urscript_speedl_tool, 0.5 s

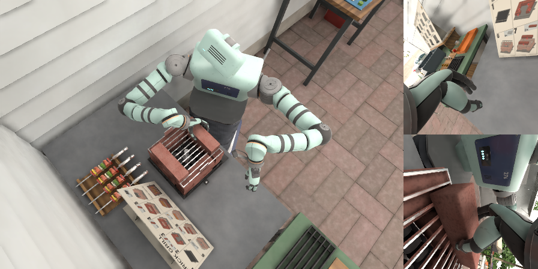R 58 1111 517, 41 80 -43, 72 0 69, 51, tips 13 8 104, 20 72 105, 6 71 105. L 256 1076 284, -6 100 3, -21 -5 98, 24, tips 12 -21 105, 20 -57 105, 5 -58 105. Base. Camera 1295, 5 91 42, 100 -6 0

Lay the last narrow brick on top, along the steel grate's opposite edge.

speedl(in_tool([-0.022, -0.001, -0.030, 0.00, 0.00, 0.00]), a=5) # right
rq_move(58) # right
set_thumb([0.000, -0.036, 0.002]) # right
set_index([0.002, 0.026, 0.000]) # right
set_middle([0.000, 0.026, 0.002]) # right
speedl(in_tool([0.000, 0.000, 0.000, 0.00, 0.00, 0.00]), a=5) # left
rq_move(179) # left
set_thumb([0.000, 0.000, 0.000]) # left
set_index([0.000, 0.000, 0.000]) # left
set_middle([0.000, 0.000, 0.000]) # left
set_base([0.000, 0.000, 0.000])
